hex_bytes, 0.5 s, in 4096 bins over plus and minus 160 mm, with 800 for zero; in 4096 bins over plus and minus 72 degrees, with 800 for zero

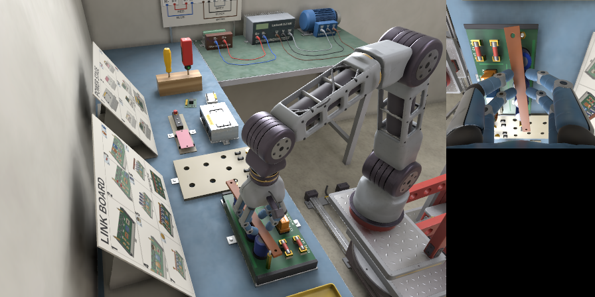R 83 621 511, 0 100 3, -95 1 -32, 18, tips 18 -18 146, 18 16 145, -18 17 145, -18 -15 145. Base. Camera 715, 0 62 79, 100 0 0

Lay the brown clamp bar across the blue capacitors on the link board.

800800800800800800BB78007EA8058008148068008178058007E7808800800800
